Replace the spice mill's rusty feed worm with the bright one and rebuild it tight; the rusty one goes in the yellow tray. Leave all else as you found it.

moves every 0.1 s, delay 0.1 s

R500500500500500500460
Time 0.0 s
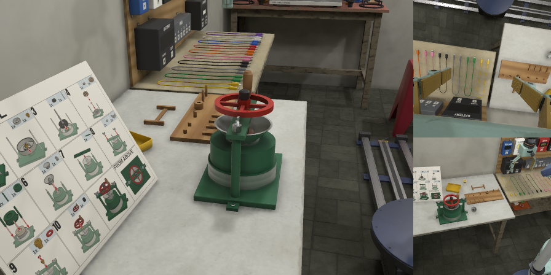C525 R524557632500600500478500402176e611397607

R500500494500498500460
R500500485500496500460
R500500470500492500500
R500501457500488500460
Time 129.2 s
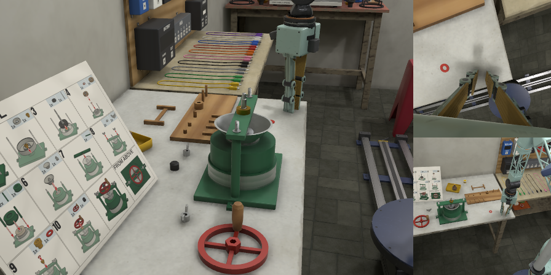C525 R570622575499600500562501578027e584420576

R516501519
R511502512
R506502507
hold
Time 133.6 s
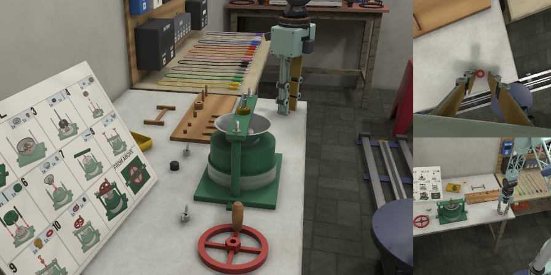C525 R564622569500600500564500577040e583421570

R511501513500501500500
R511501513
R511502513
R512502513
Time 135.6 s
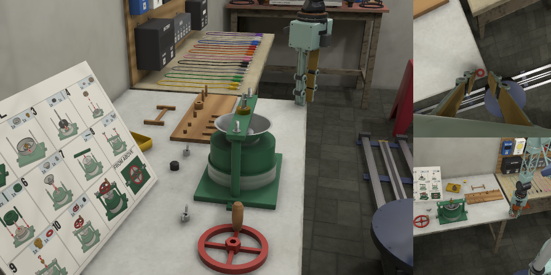C525 R581622588499600499568501574040e585420588

R499501499500512499500
R500501500500508500500
R502501502500504500500
R504501504
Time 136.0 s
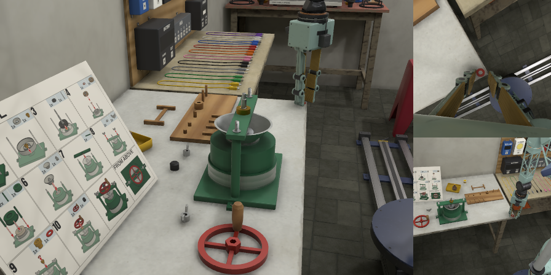C525 R581622588499600499577501564040e585420588

R505501505
R506501505
R506501505
R505501504
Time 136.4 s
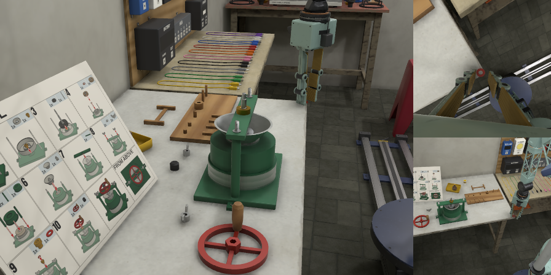C525 R583622590499600499577501564040e585420590

R503501503
R502501502
hold
hold
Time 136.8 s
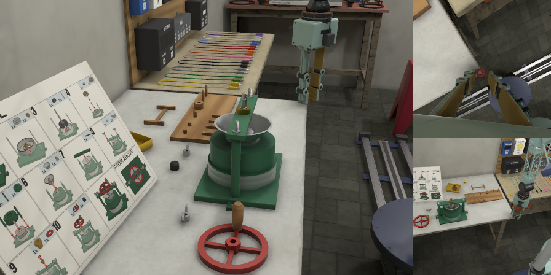C525 R584622591500600499577501564040e585420591

hold
R499501499
R498501499
R498499498
R497498498
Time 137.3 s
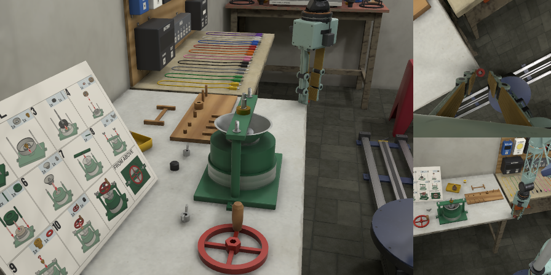C525 R584622591500600499577501563040e585420591

R498496499
R499494500
R500495500500503500500
R500498500500507500500
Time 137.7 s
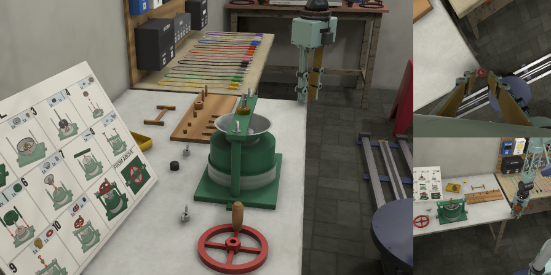C525 R584621590500600499577500564040e586418590

R500500500500512500500
R500500501500517500500
R500499501500519500500
R500500501500520500500
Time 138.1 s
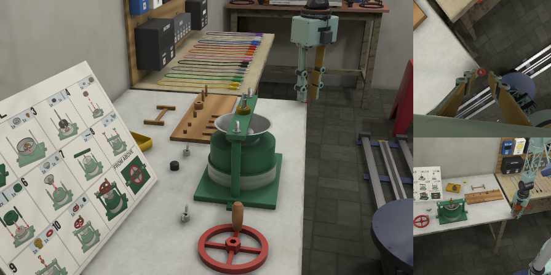C525 R584620590500600500586500550040e587417590

R501500500500519500500
R501500501500519500500
R500500501500519500500
R500500501500520500500
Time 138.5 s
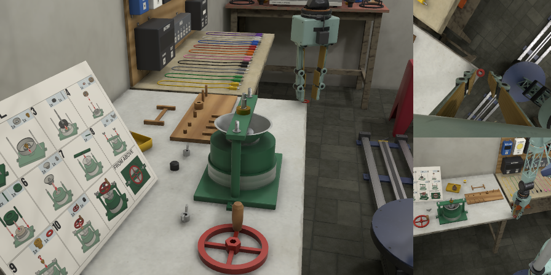C525 R584620591500600500597500524040e587417591

R500500501500519500500
R500500501500519500500
R500500501500519500500
R500500501500520500500
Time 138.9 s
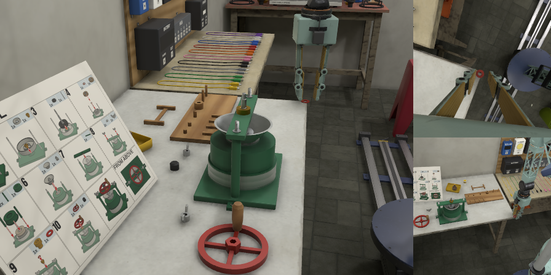C525 R584620591500600500600500495040e587417591

R501499501500519500500
R501500501500519500500
R500500501500519500500
R500500501500520500500
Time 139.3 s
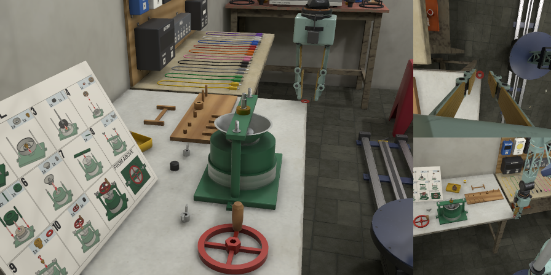C525 R584620592500600500593500464040e587417591

R500500501500519500500
R500500501500519500500
R500500501500519500500
R500499501500520500500
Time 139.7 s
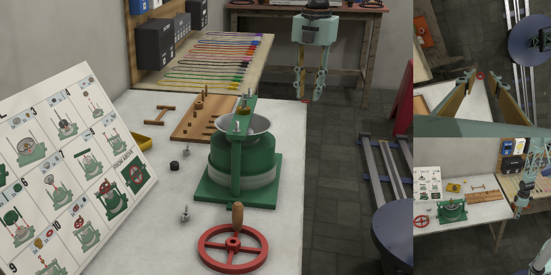C525 R584620592500600500579500439040e587417592

R501500501500519500500
R501500501500517500500
R500500500500514500500
R500500500500510500500
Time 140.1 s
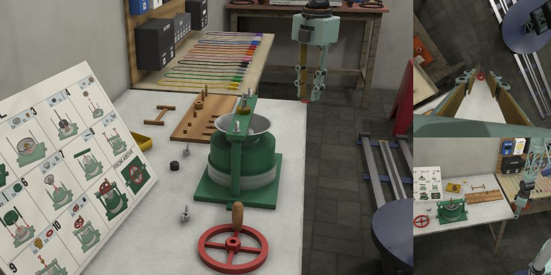C525 R585620592500600500563500422040e587417592

R500500500500506500500
hold
R500500500500501500500
hold
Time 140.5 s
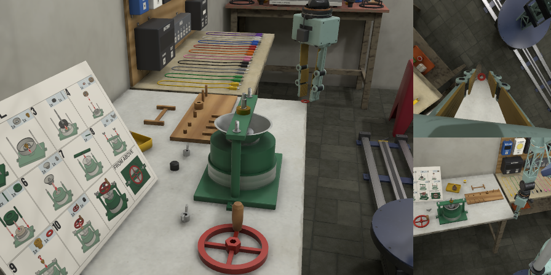C525 R584620592500600500554500416040e587417592

hold
R500505501
R500510501
R500511501
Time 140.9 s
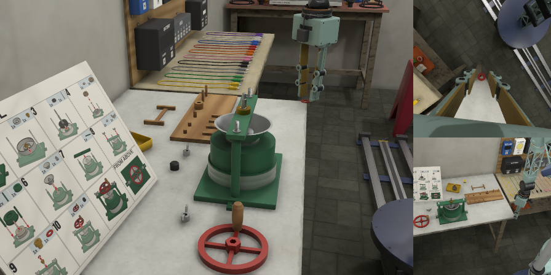C525 R585620592500600500554501416040e587418592

R500507500
R500503500
hold
hold
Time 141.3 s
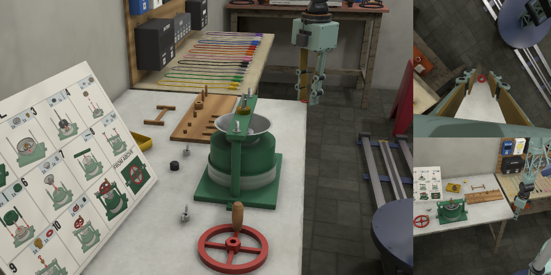C525 R584624593500600500554500416040e584421592

R500500500500500500491
hold
hold
hold
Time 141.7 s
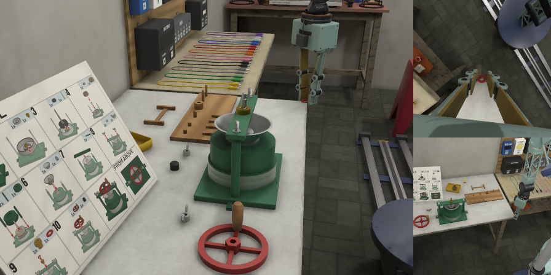C525 R584624593500600500554500416031e584421592

R500500500500500500493
hold
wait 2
R500494500
R499489499
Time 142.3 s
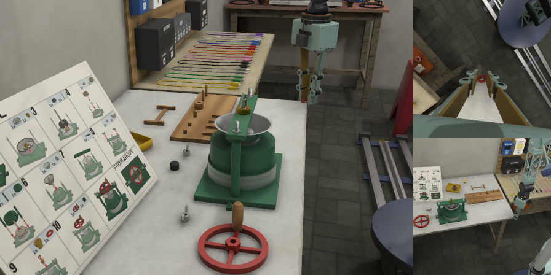C525 R584624593500600500554500416027e585420592

R495485495
R490486490
R485485485
R482486482
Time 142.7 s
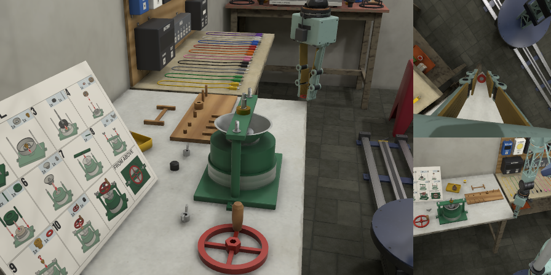C525 R582618591499600500554501416027e588416590

R483488484
R487490488
R491493493
R495497496
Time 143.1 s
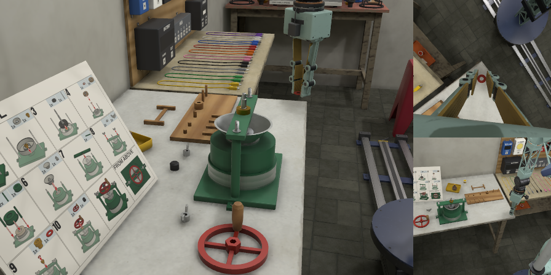C525 R576613584500600500554500416027e592412584

R498499498
hold
hold
hold
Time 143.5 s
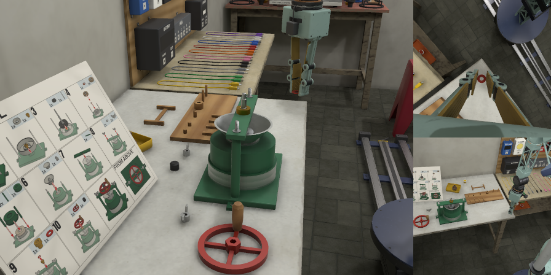C525 R575612583500600500554500416027e592411583

R496496492500498500500
R491491483500496500500
R485484472500493500500
R480480465500491500500
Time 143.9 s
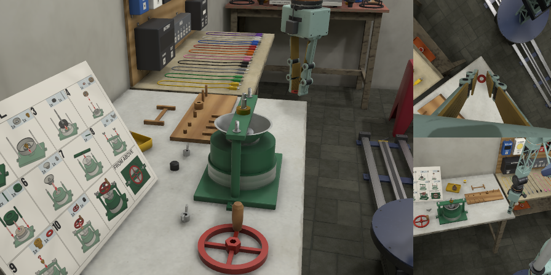C525 R573611580500600500556500417027e594410580

R478477459499490500500
R477477458499490500500
R477477458498490500500
R477477458498490500500
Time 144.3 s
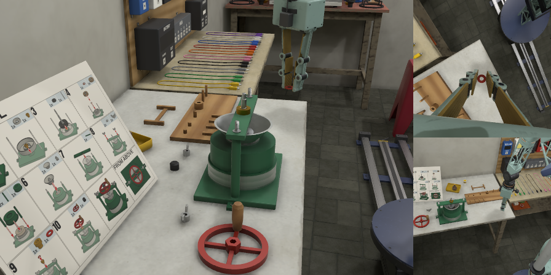C525 R563600562500600501568501427027e601404565

R477477458499490500500
R477477458499490500500
R477478458498489500500
R477477459498489501500
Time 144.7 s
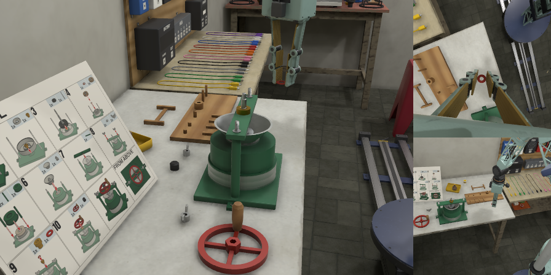C525 R554592547500600501577501436027e605401557

R477477459498490501500
R478477458499490501500
R477478458499490500500
R478478458499490500500
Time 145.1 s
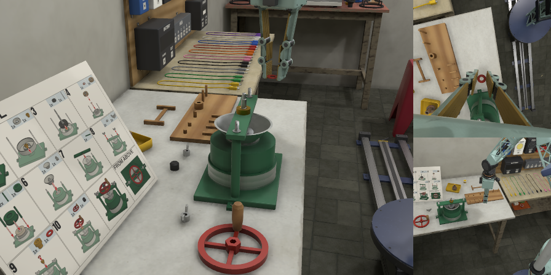C525 R545582530500600501586500449027e609400549

R478480458498490500500
R478482457498490501500
R479485457498490501500
R482489458499492501500
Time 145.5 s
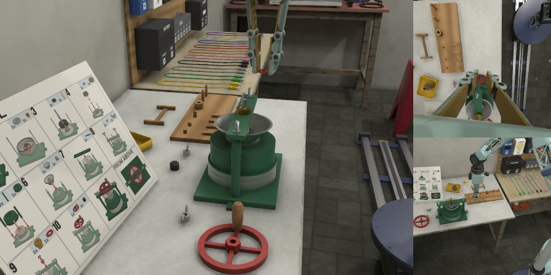C525 R535573512501600501593500462027e609402541

R484492460499494501500
R486494461499496501500
R487496461499496501500
R488498461499496501500
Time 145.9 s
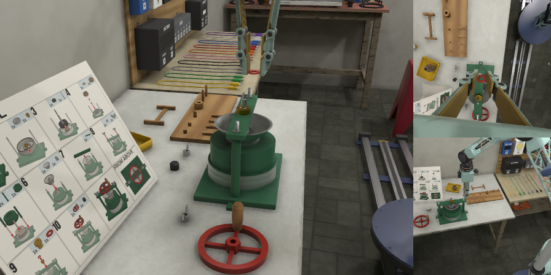C525 R528569495500600501596500471027e608406532

R488499461499497501500
R489500463498497501500
R491501470498497500500
R493500479
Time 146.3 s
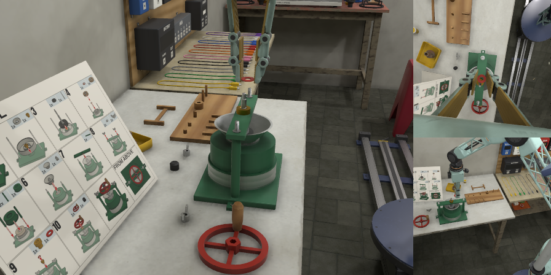C525 R523568478500600501597500477027e605413522

R496500487499499501500
R498500493
hold
R500500500499500500500
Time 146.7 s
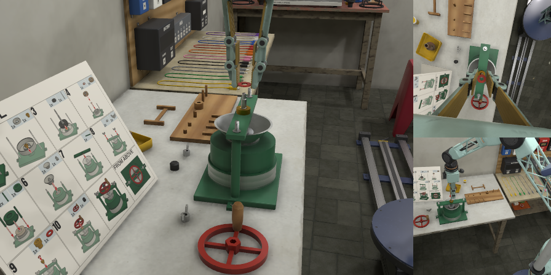C525 R521568473500600500598500478027e605415520

hold
hold
R500506500
R500511500
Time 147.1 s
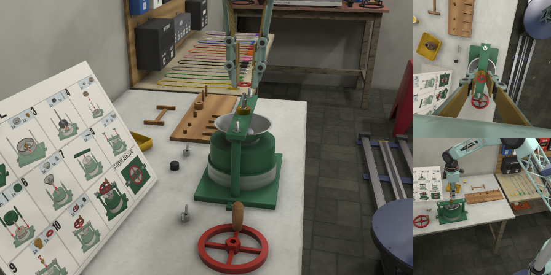C525 R521568473500600499598500478027e605414520

R500515500
R500513500
R500510500
R500506500
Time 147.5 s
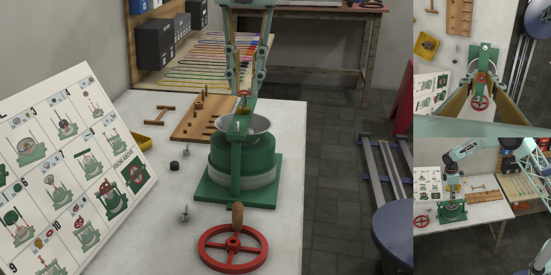C525 R521574473500600500598500478027e602417519

R500503500
R500501500
hold
hold
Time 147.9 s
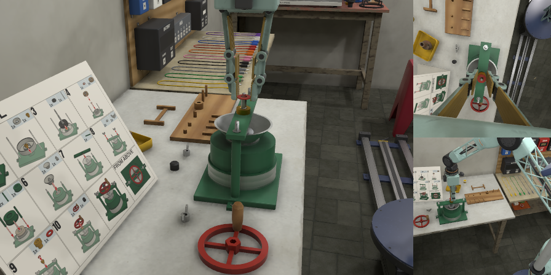C525 R521575473500600500598500478027e602418519

R500502500
R500505500
R500508500
R500508500
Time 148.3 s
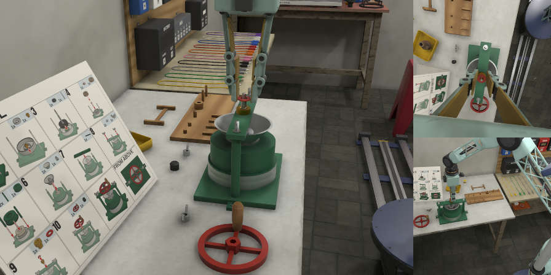C525 R522577473500600500598500478027e602418518

R500507500
R500505500
hold
R500501501500500500515
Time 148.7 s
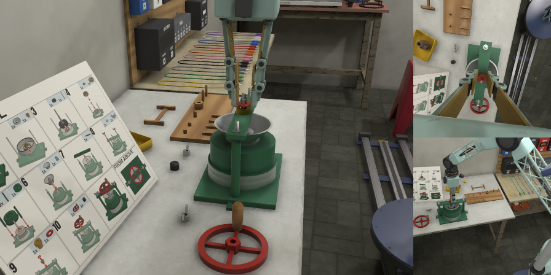C525 R521579473500600500598500478027e601419518

hold
R500500500
hold
hold
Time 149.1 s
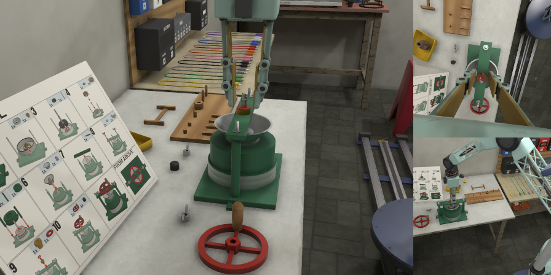C525 R521579473500600500598500478042e601419518

hold
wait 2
R500490500
R500480500
R500471500
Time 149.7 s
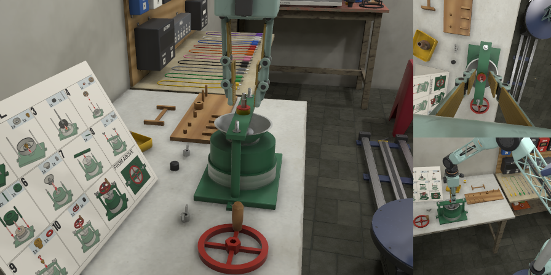C525 R522577473500600500598500478042e601419518

R499469500
R498473502
R494480505500499500503
R484495512500495500500
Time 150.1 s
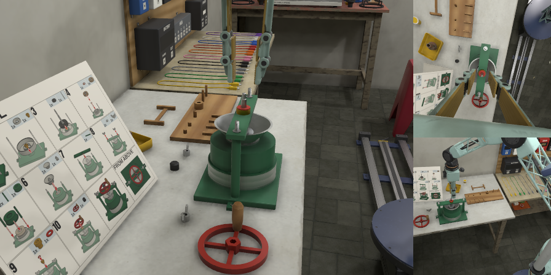C525 R521565473499600499598500478042e606413521

R475509519500492499500
R468523525500490499500
R465532527500489500500
R467539525500489501500
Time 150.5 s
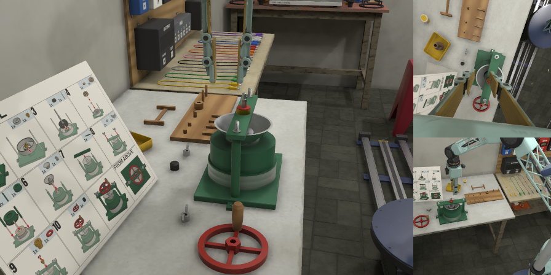C525 R510570482501600499599499490045e599417524

R469545523500489501500
R473548521500489502500
R474548520500489502500
R476548519500489502500
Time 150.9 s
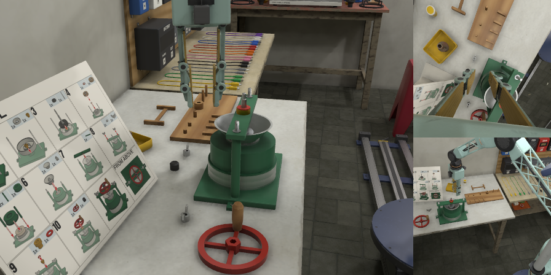C525 R497590492502600499600498508045e583435528

R477545518500490502500
R483536514500492502500
R488524508500495502500
R494513505500497502500
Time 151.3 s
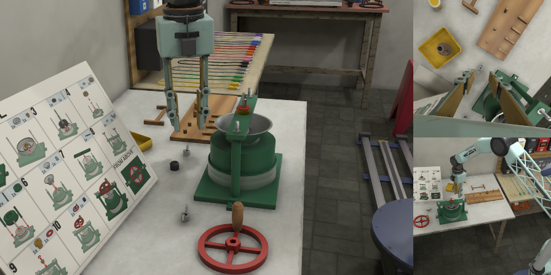C525 R490604498502600499598498519045e576445530

R497507502
R499502501
hold
hold
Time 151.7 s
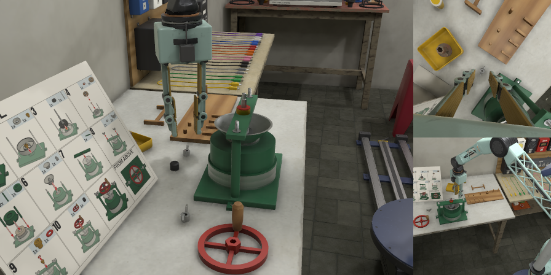C525 R489607499501600499598500521045e574448530

hold
R500508500
R500516500
R500526500
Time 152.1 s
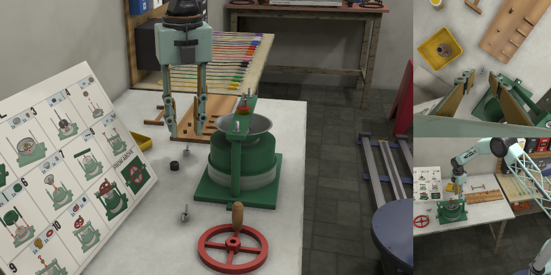C525 R489609499500600499598500521045e574448530

R500530500
R500526500
R500517500
R500508500
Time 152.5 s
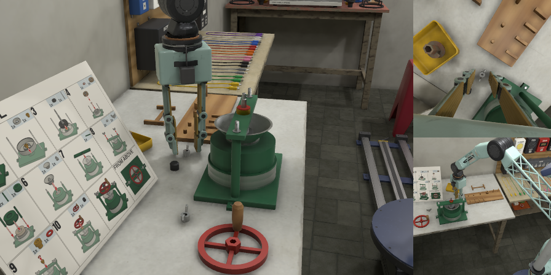C525 R489620499501600500598499521045e570455529

R500506500
hold
R500500500
hold
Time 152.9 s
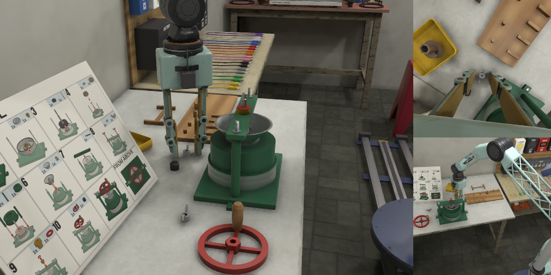C525 R489622499500600499598500521045e570457529

R500500500500499500460
R500500500500499500460
R500500500500500500460
R500500500500501500460
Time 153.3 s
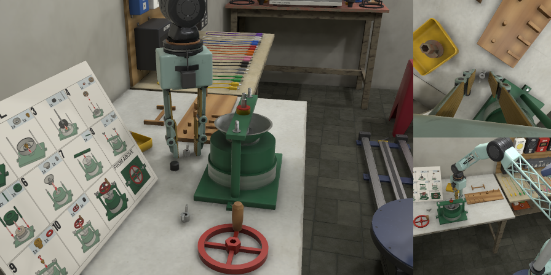C525 R489622499500600499598500522038e570457529

R500500500500500500469
hold
hold
hold
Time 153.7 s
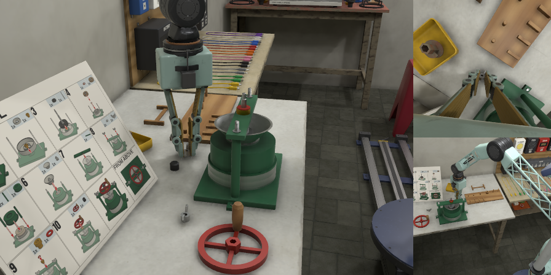C525 R489622499500600499598500521016e570457529

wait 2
R500491500
R500481500
R500471500
R500470500
R500467500
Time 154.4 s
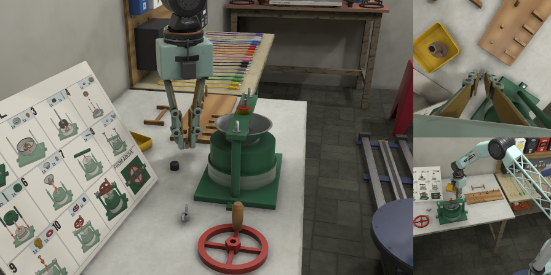C525 R489615499500600499598501521016e572452529

R502465500
R511462498501499499500
R523458497501497499500
R531456496501495500500
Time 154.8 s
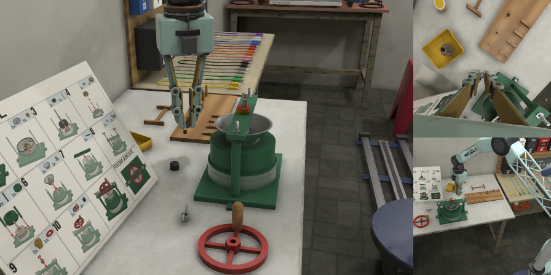C525 R490601498500600499598500522016e577442531

R535457496500494499500
R536459496500494498500
R536460496501494498500
R532466496501495498500
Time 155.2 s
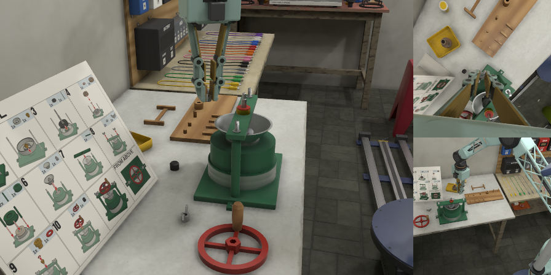C525 R504583497498600499596502530016e591423532

R527476497
R527490497500498497500
R529498496500497497500
R526503496500497499500
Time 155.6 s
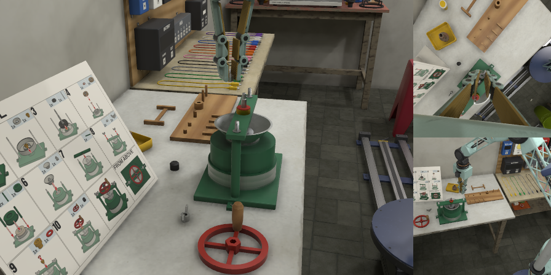C525 R517572495499600500594501534016e601412532

R520503497501498499500
R513502499
R507501499500499499500
hold
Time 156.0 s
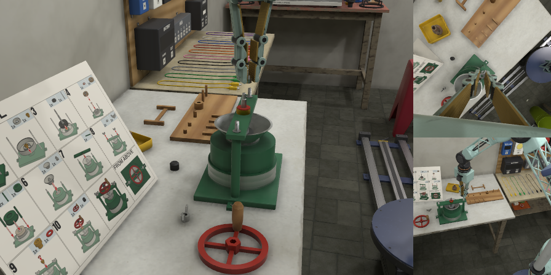C525 R525573494499600500593501537016e605409531

R501500500
hold
hold
R500506500
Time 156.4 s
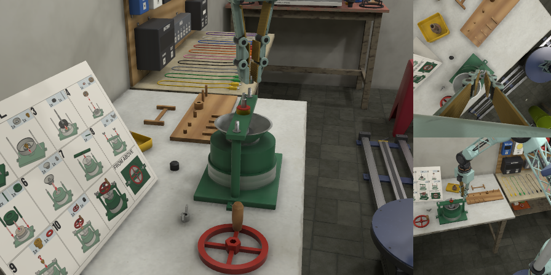C525 R526573494500600500592500538016e605409531

R500512500
R500516500
R501515500
R500511500
